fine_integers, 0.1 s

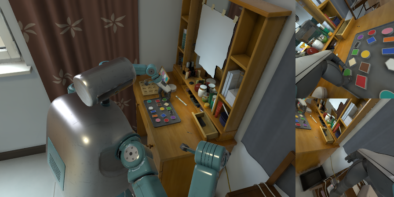R 332 -436 226, 0 0 -100, 100 0 0, 96, tips 15 -12 123, 21 106 124, 4 106 125. L 649 128 27, 0 0 -100, -45 89 0, 11, tips 15 -29 124, 16 -67 125, 6 -44 70. Base. Camera -105 -576 877, 50 58 -64, 76 -65 0
33194,-43589,22630,22219,22206,-24,9600,1500,-1200,12308,2122,10562,12426,403,10631,12533,64881,12841,2654,7339,-30543,-69,1136,1537,-2905,12423,1606,-6716,12534,648,-4367,7023,0,0,0

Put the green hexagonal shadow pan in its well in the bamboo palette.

33186,-43588,22633,22216,22206,-22,9600,1500,-1198,12309,2123,10560,12426,403,10630,12534,64837,15057,4871,8484,-30243,-71,0,1625,-3949,12141,1711,-5724,12291,647,-4364,6774,8,-5,-3
